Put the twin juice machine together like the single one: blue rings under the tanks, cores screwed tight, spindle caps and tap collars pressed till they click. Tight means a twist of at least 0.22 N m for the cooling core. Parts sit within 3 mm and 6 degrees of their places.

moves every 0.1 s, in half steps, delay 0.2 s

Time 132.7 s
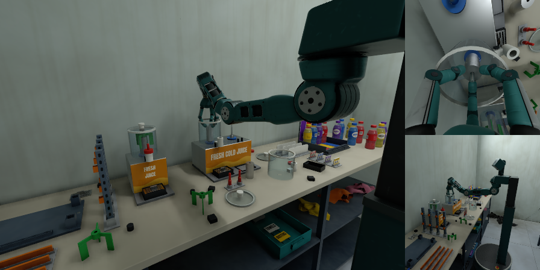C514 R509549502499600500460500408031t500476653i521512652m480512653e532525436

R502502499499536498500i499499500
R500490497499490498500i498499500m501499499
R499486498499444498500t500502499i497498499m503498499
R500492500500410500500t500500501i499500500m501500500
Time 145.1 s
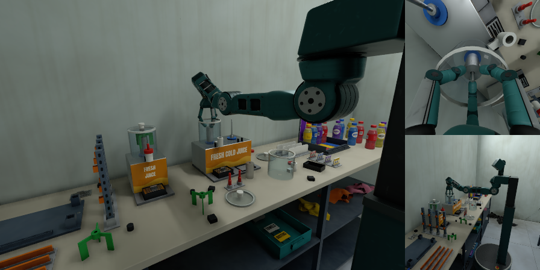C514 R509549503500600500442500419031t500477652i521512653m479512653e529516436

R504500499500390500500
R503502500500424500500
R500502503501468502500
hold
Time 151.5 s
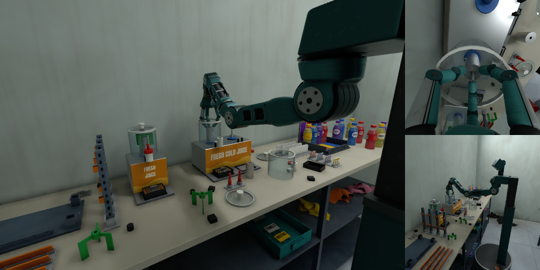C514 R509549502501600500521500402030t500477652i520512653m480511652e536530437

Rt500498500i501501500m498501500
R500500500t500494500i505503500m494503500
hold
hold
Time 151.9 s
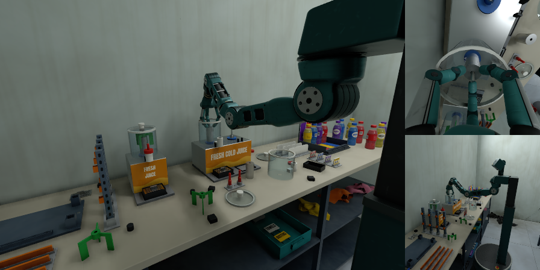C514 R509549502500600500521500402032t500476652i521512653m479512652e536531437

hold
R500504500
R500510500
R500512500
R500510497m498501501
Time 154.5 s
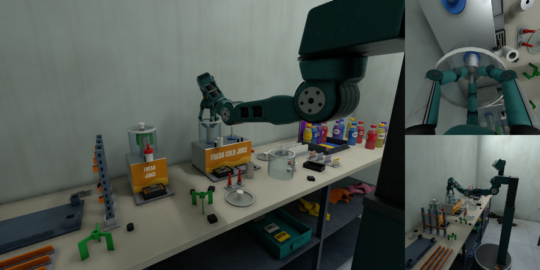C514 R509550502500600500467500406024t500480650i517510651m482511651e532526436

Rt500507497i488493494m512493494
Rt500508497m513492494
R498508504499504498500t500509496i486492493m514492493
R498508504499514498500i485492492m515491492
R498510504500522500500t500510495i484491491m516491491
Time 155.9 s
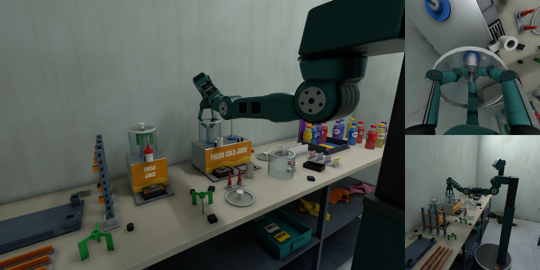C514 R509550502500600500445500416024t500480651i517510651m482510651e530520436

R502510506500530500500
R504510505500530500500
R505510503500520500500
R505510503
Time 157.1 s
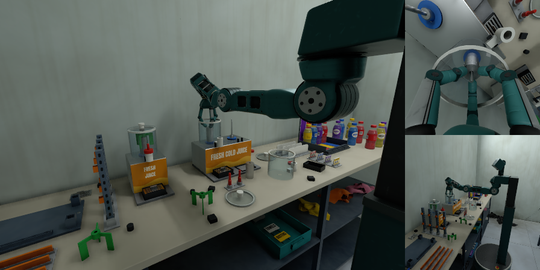C514 R509550502500600500429500429024t500479650i518510651m483510651e528513436

R502496499t500498501i507504502
R500468497m495503501
R496436495i507504501
R478424482500498500500i503501500m500500501
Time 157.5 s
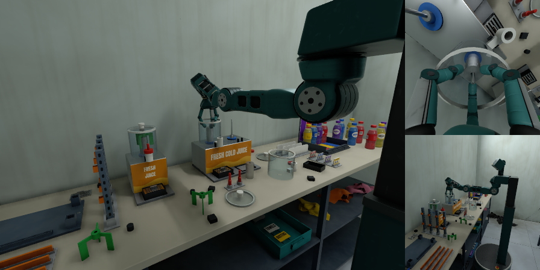C514 R509550503500600500428500430039t500471652i522513652m476514652e529512436

R457434465500496500500t500503500i497498500m503499500
R433456451503494500500t500505500i495497500m505497500
R417478443503492500500t500504500i495497500m505497500
R410488438501492502500t500503499i495497498m505497498
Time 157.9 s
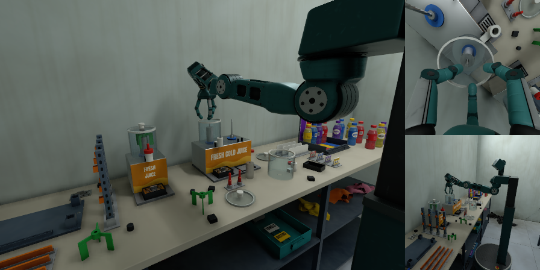C514 R505536498500600500429500429045t500471653i528516653m473516653e526499434

R412490437501492502500t500509497i489494495m512493495
R415490435502492503500t500499500i499499500m501500500
R415492432501492504500t500498501
R415494432501490504500
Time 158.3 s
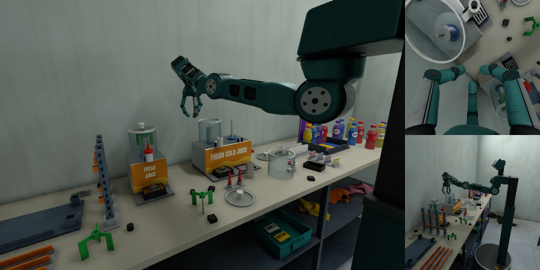C514 R486532486499600502434501425029t500477652i520512651m480511651e516499426

R417496431504490505500
R420496428504490505500
R422496427504488505500
R423496426505488506500
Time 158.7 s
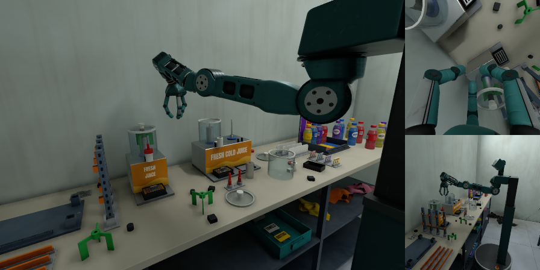C514 R467531470496600504439501421033t500475652i521512652m479512652e506497416

R425498422505488506500
R428498419506486508500
R430498418508486507500
R433500415507486505500
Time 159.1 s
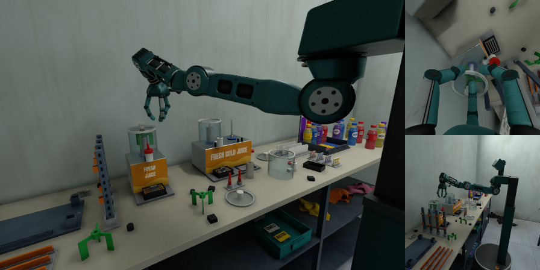C514 R450530454492599507446501416033t500475652i521512652m479512653e499495404

R438496412506488508500
R442496408506488508500
R447498404506488508500
R451498403505490506500
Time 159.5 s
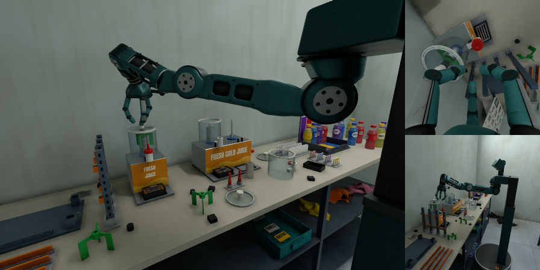C514 R435530435486598511455504411033t500475652i521512652m479512653e493497392

R456500402505492506500
R462498400505492506500
R468502398505492506500
R471504396502492506500
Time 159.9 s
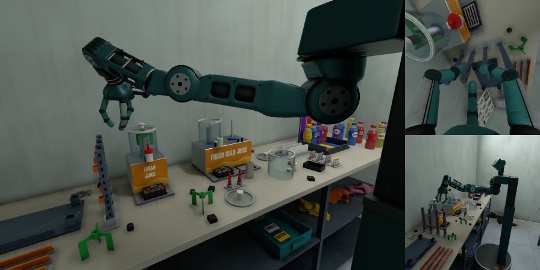C514 R423529414480597515462506408033t500475652i521512652m479512653e489498378

R475510395501490504500
R480520398500490503500
R484534400498492501500
R490552411494494499500
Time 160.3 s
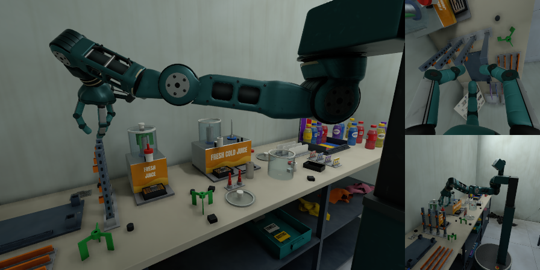C514 R417530391475596516468507406033t500475652i521512652m479512653e487499364

R496570424493496498500
R502588445491500495500
R506598462487504493500
R512604480485508494500
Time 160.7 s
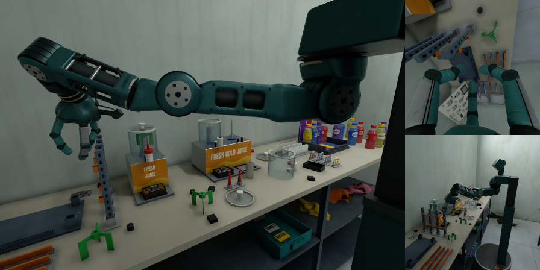C514 R414541371475596512473505404033t500475652i521512652m479512653e487504354

R515602490485510494500
R518590496488508492500
R517570499492506493500
R510540500495504497500
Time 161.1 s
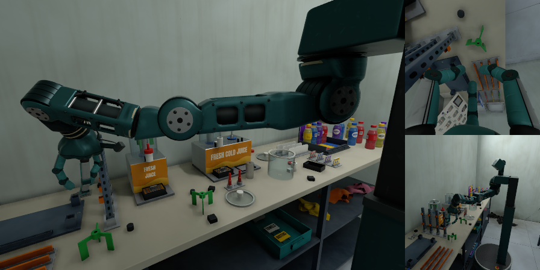C514 R417564365480598503468497405033t500475652i521512652m479512653e488517353

R503512500
hold
hold
R500504500e500504500
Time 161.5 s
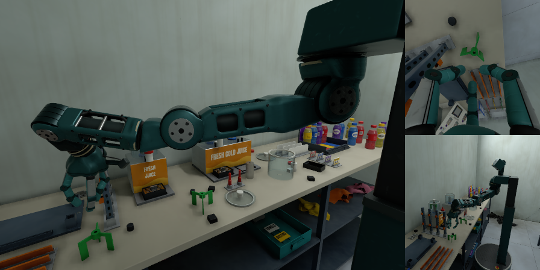C514 R419573364483599500465494407033t500475652i521512652m479512653e488521354

R500516500e500518500
R500532500e500532500
R500546500e500542500
R500554500e500546500
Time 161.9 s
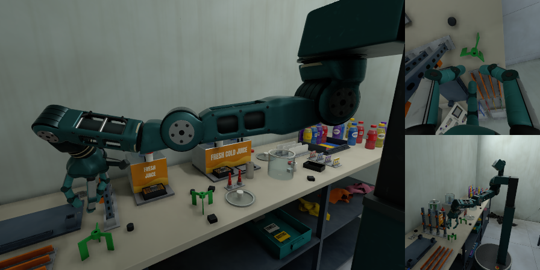C514 R419575364483599500465494407033t500475652i521512652m479512653e488523354

R500548500e500544500
R500542500e500542500
R500536500e500540500
R500524500e500534500
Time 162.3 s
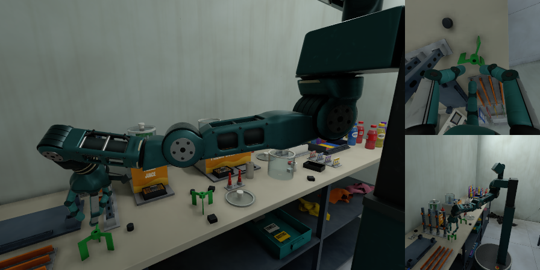C514 R419586364483599500465494407033t500475652i521512652m479512653e488533354

hold
hold
hold
R503502500
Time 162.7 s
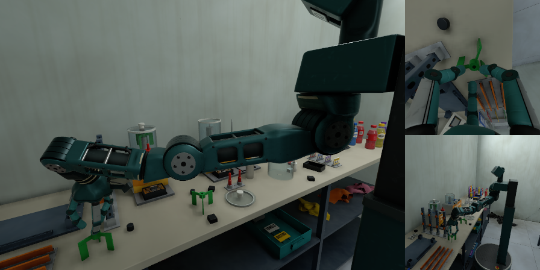C514 R419591364483599500465494407033t500475652i521512652m479512653e488539354

hold
R502502499
R504506499
R508512497
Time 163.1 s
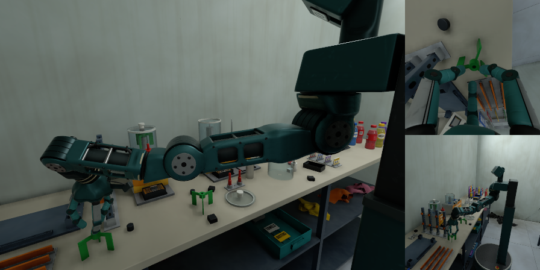C514 R419591364483599500465494407033t500475652i521512652m479512653e488540354

R508514497
R506518498502500499500
R503530500
R500534500
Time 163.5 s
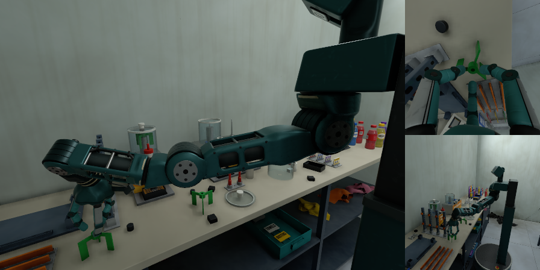C514 R420593364483599500465494407033t500475652i521512652m479512653e489545354

R500520500
hold
hold
Rt500504500i496498500m504498500
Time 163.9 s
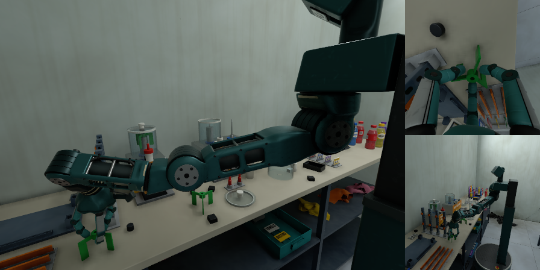C514 R421599364484599500465495407033t500475652i521512652m479512653e489546354

Rt500505500
Rt500505500i496497500m505497500
Rt500505500i495497500m505497500
Rt500505500m505497500
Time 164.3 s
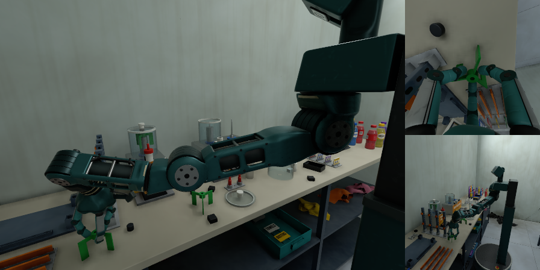C514 R421599364484599500465494407026t500479652i519511653m481511653e489546354

Rt500503500i495497500m502499500
Rt500504498i495497497m506497497
Rt500508495i489494493m512493493
Rt500513493i484491490m518490489
hold
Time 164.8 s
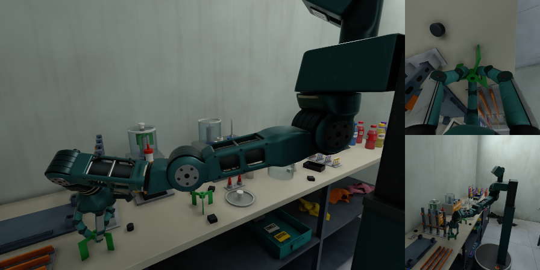C514 R421599364484599500465494407020t500482653i516509653m484509653e489546354

Rm516491491
hold
hold
R500490500
R500480500
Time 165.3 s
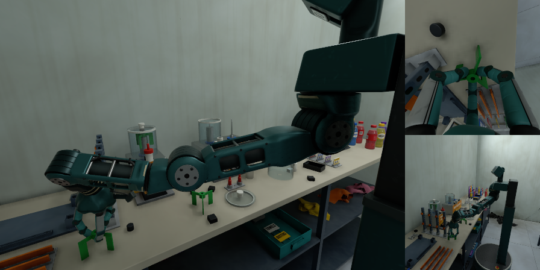C514 R421599364484599500465494407018t500483652i515509652m485509652e489546354

R500474500
R500476500
R500484500
hold
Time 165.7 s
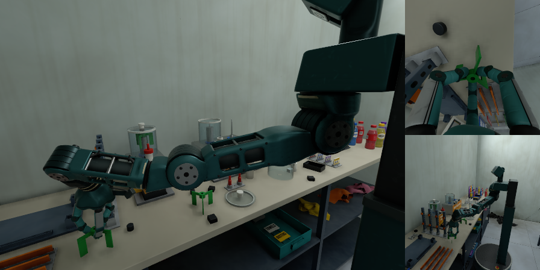C514 R421595364483599500465494407018t500483652i515509652m485509652e489545354

hold
hold
R506480501505490496500
R508460501510482490500
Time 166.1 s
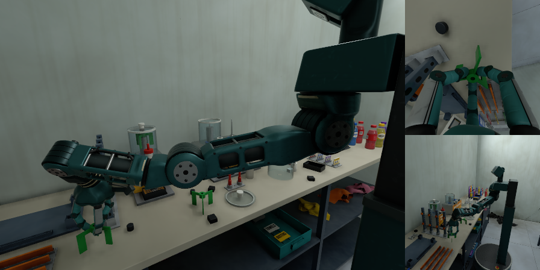C514 R421593364484599500465495407018t500483652i515509652m485509652e489544354

R514454504512476483500
R521456507514474479500
R523458510513474477500
R524456511511474476500
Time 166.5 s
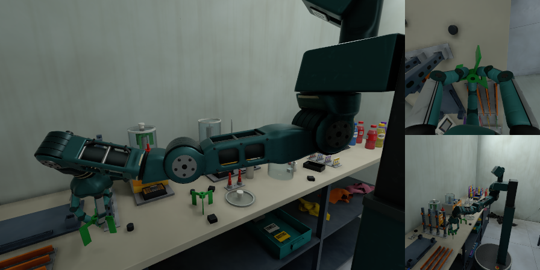C514 R423585364493600506478504402018t500483652i515509652m485509652e488540352

R526452517512476473500
R529448523512476473500
R528440532509478473500
R530434540505478471500
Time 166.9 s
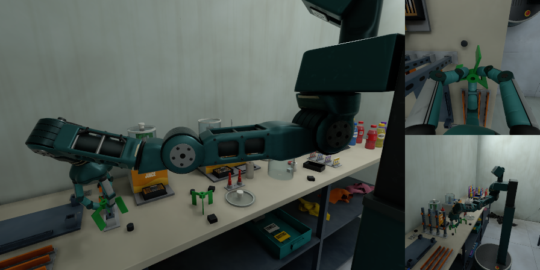C514 R429575368510598515499515401018t500483652i515509652m485509652e488534351

R531426555500480472500
R529424566497484474500
R528426574494488479500
R528432580490492485500
